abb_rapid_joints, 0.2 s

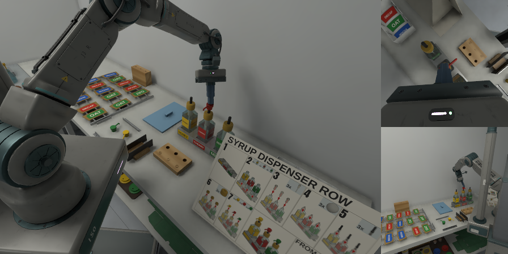R joints -71 51 -32 71 2 77 121, 458 413 246, 11 -43 -90, -97 -26 0, 0. Torso joints 604. Base. Camera 384 -238 648, 0 77 -64, 100 5 6
MoveAbsJ [-71.1,51.4,-31.8,71.3,2.3,76.7,120.7], vmax, fine, tool0;
g_MoveTo 0.0;
Set_torso [603.6];
Set_base [0.0,0.0,0.0];

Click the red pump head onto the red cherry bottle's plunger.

MoveAbsJ [-70.9,52.4,-31.5,71.3,2.6,75.8,120.9], vmax, fine, tool0;
